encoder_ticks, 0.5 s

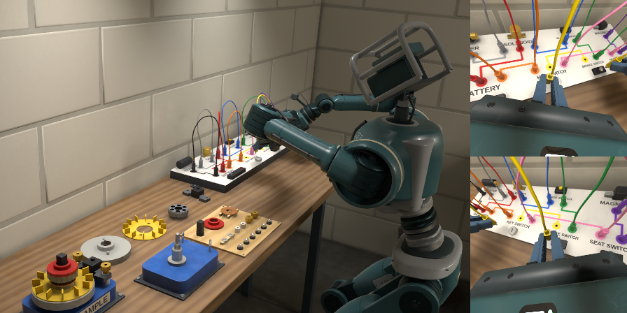R joints 112 78 -112 114 84 -38 13, 527 -296 921, 68 36 -64, 46 -89 0, 11. L joints 107 4 -105 95 55 -59 82, 527 -125 917, 69 -32 -65, -44 -90 -2, 11. Torso joints 264. Base. Camera -257 1491 1523, 45 -83 -34, -87 -49 6
3328,2933,771,3349,3008,1612,2196,11,3265,2094,850,3131,2674,1378,2976,11,264,0,0,2048

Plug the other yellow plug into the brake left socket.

3266,2814,771,3283,2788,1621,2500,0,3204,1948,846,2886,2674,1340,2992,0,264,0,0,2048
